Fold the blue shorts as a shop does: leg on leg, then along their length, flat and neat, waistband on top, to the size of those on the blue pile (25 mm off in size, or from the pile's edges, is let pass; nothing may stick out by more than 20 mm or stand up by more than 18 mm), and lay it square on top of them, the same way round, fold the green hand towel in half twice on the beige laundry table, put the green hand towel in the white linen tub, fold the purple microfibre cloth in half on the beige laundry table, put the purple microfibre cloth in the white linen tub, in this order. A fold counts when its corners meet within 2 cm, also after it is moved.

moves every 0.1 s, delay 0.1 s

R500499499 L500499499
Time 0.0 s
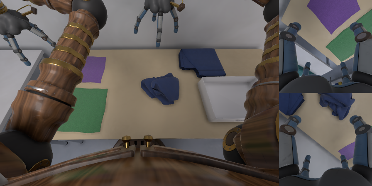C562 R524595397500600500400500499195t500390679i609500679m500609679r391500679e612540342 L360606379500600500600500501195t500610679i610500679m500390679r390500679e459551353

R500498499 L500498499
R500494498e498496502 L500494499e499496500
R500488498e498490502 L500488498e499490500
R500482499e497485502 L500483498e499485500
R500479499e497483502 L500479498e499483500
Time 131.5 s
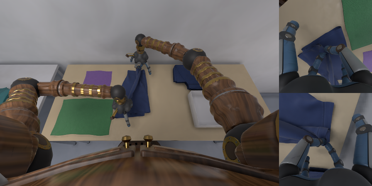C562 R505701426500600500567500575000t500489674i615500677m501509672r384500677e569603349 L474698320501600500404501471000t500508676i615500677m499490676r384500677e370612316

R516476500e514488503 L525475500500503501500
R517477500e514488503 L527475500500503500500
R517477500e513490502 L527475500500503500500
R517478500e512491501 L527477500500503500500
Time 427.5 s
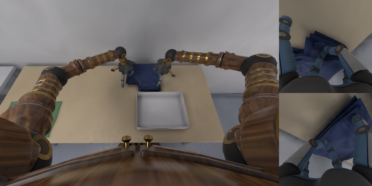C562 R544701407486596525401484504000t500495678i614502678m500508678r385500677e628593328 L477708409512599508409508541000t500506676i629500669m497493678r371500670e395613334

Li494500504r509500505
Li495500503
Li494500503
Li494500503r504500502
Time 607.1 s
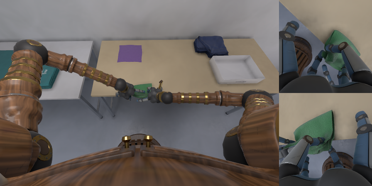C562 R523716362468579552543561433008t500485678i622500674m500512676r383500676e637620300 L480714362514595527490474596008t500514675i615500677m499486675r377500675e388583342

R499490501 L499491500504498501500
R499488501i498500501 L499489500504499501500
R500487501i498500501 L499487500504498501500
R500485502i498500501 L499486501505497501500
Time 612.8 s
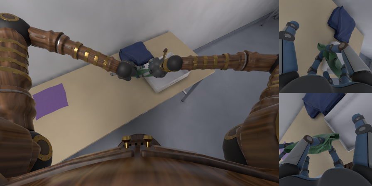C562 R523663384468579552543561433008t500485678i615500677m501512676r384500677e638579318 L479662382495579562478439576007t500514676i615500677m499488674r377500675e385561340

B541463460
B539465462
B537467464
B535468467
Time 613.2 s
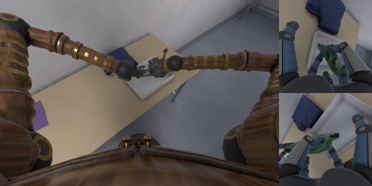C562 R523663384468579552543561433008t500485678i615500677m501512676r384500677e638579318 L479662382495579562478439576007t500514676i615500677m499488674r377500675e385561340

B533471469
B530474472
B527477474
B524479477
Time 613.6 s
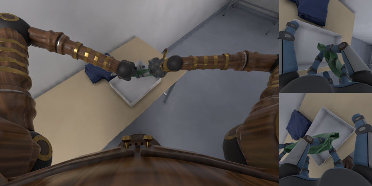C562 R523663384468579552543561433008t500485678i615500677m502512676r384500677e639579318 L478662382495579562478439576006t500514676i615500677m499488674r377500675e386561341

B520482481
B516486485
B513489488
B510492491
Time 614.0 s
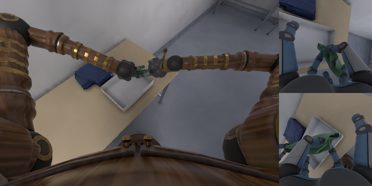C562 R522663384468579552543561433008t500485678i615500677m502512676r384500677e640579318 L478662382495579562478439576006t500514676i615500677m499488674r377500675e387561343

B506495495
hold
hold
hold
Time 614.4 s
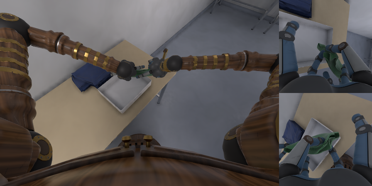C562 R522663384468579552543561433008t500485678i615500677m502512676r384500677e641579319 L478662382495579562478439576006t500514676i615500677m499488674r377500675e388561344

hold
hold
hold
hold
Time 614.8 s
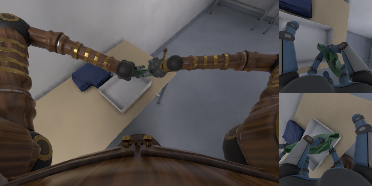C562 R523663385468579552543561433008t500485678i615500677m502512676r384500677e641579319 L479662383495579562478439576006t500514676i615500677m499488674r377500675e389561345

hold
R498499498500501500500 L499499500500501500500
R497499498500502500500 L498499501500503500500
R496499499500504500500 L497500504500504500500
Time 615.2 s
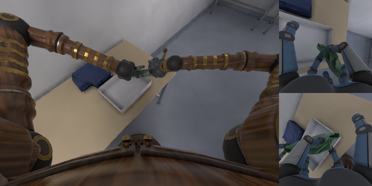C562 R523663385469579552542561433008t500485678i615500677m502512676r384500677e641580319 L479662383496579562479439576006t500514675i615500677m499488674r377500675e389561345

R496500499500505500500 L496500506500505500500
R496500499500506500500 L496501508500506500500
R495500499500507500500 L496501510500507500500
R494501499500508499500 L495500511500509500500
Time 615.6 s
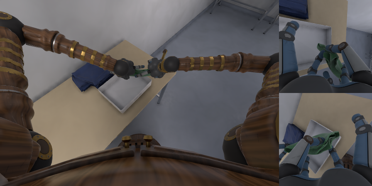C562 R521663385473579554536561429008t500485678i615500677m502512676r384500677e639583321 L478663387501579562485439578006t500514675i615500677m499488674r377500675e386559343

R494501499500509499500 L494500512500510499500
R493501499501510500500 L494501513500510499500
R492501499501510500500t500508496 L494501515500511500500
R492501498500511499500 L495501515500512500500
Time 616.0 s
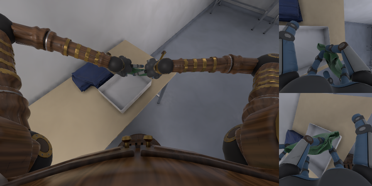C562 R519664385481579558526561425007t500485678i615500677m502512676r384500677e634589324 L476664393510579561497439579005t500513675i615500677m499488674r377500675e381555340

R492501499500511499500 L496501516500512499500
R491502500500511500500m497490494 L495501516500512499500
R490502500500512500500 L495501517500513499500
R489501499500512499500 L497501517500513500500
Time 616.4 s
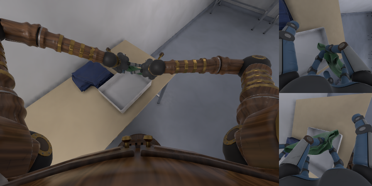C562 R516665385491580560513560421007t500485678i615500677m503512676r384500677e626595329 L475665400522579558512439579005t500513675i615500677m499489674r377500675e377550337

R490501500501512499500 L497502516500512500500
R490502500501512499500 L498501516500512499500
R489501500500511500500 L497501516500512499500
R489501501500511500500 L498501515500512500500
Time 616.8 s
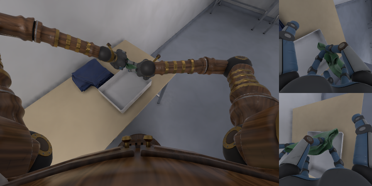C562 R512666386503580560499560420007t500485678i615500677m503512676r384500677e614602334 L474666408532579552526439575004t500513675i615500677m500489673r377500675e378545337

R490501501500510499500 L499501514500511500500
R491501501500510500500 L499500513500510500500
R491501501501509500500 L499500512500510500500
R492501501501508500500 L500500510500509500500
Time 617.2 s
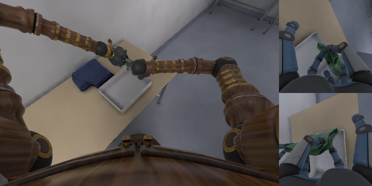C562 R507667387512580559487560421007t500485678i615500677m504512676r384500677e604606337 L474667414541579546539439570004t500513675i615500677m500490673r377500675e383539339

R493501500500507500500 L500500509500508500500
R494500500500506500500 L500500508500506500500
R495500500501505499500 L501500506500505500500
R496500500500504500500 L500500504500504500500
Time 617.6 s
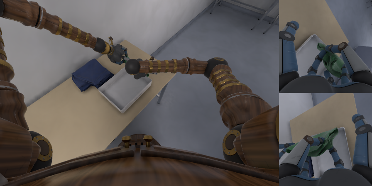C562 R505667388518580558479560423007t500485678i615500677m504512676r384500677e596609339 L474667419546579541546439565003t500513675i615500677m500490673r377500675e390534341

R497500500500503500500 L500499502500503500500t500497499
L500499500
hold
Lm500504498
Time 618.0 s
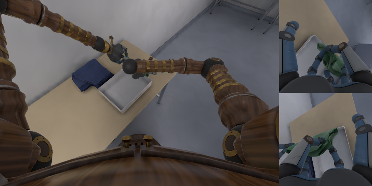C562 R503668388521580557476561424007t500485678i615500677m504512676r384500677e592610340 L474667420548579539548439563003t500512675i615500677m500490673r377500675e393532342

hold
hold
Lt500497498
R501499498 L502499498
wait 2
R501499499
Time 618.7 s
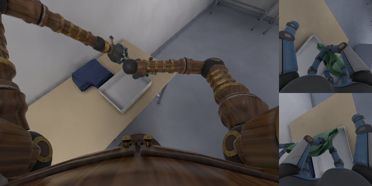C562 R504668388521580557476561424007t500485678i615500677m504512676r384500677e593610340 L474667420548579539548439563002t500512675i615500677m500490673r377500675e393532342

hold
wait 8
Le501505502
Le500505501
hold
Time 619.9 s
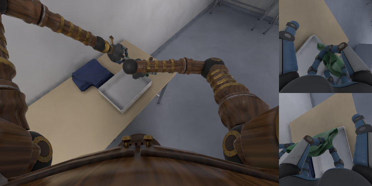C562 R504668388521580557476561424007t500485678i615500677m504512676r384500677e593610340 L474667420548579539548439563002t500512675i615500677m500490673r377500675e393533342

hold
hold
Le501505502
Le498507501
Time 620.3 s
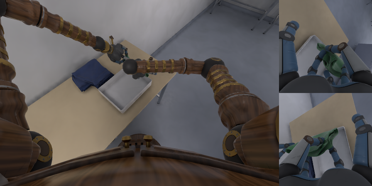C562 R504668388521580557476561424007t500485678i615500677m504512676r384500677e593610340 L475667420548579539548439563002t500512675i615500677m500490673r377500675e392534342

L501500498e499507501
L502500497501500500500e499507501
Le494511499
Le490516498
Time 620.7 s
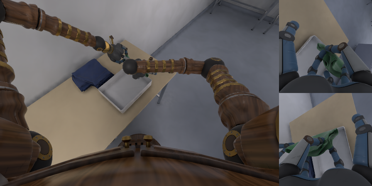C562 R504668388521580557476561424007t500485678i615500677m504512676r384500677e593610340 L474667420548579539548439563002t500512675i615500677m500490673r377500675e388538341

L501500497e488519497
Le487522496
Le486526495
Le484529493
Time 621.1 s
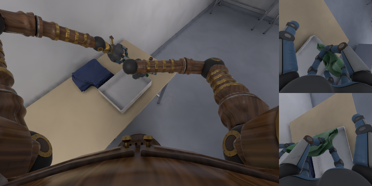C562 R504668388521580557476561424007t500485678i615500677m504512676r384500677e593610340 L474667420547579539548439563002t500512675i615500677m500490673r377500675e380545338

Le484533492
Le485533491
R500500499 L501501498e492525495
R500502499 L500503499500500500500e500514500
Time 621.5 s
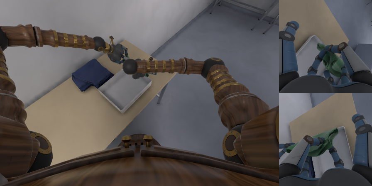C562 R504668388521580557476561424007t500485678i615500677m504512676r384500677e593610340 L475667420548579539548439563002t500512675i615500677m500490673r377500675e373558334

R500505498 L500504499e503507503
R500507498 L500505499500500501500e504507502
R500507498 L500506499
R499507498 L499506500500500501500
